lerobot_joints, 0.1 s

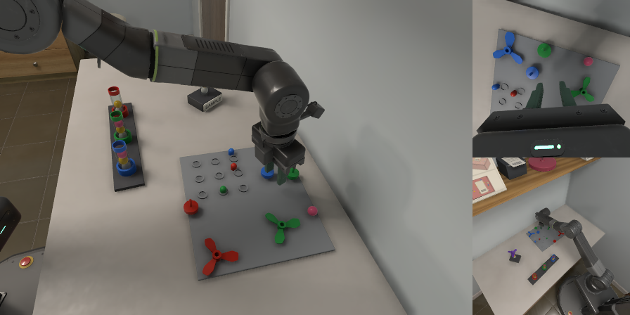R joints -19 63 42 3 68 -19, 764 187 80, 11 9 -99, 60 -80 0, 33. Torso joints 400. Base. Camera 670 -244 573, 1 69 -72, 100 4 5
{"j1.pos": -19.2, "j2.pos": 62.5, "j3.pos": 41.7, "j4.pos": 3.0, "j5.pos": 68.1, "j6.pos": -18.7, "grip.pos": 30, "t1.pos": 399.9, "forward.pos": 0.0, "left.pos": 0.0, "turn_left.pos": 0.0}

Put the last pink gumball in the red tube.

{"j1.pos": -16.0, "j2.pos": 68.9, "j3.pos": 30.5, "j4.pos": 3.3, "j5.pos": 72.0, "j6.pos": -21.3, "grip.pos": 30, "t1.pos": 399.8, "forward.pos": -0.2, "left.pos": 0.1, "turn_left.pos": 0.0}
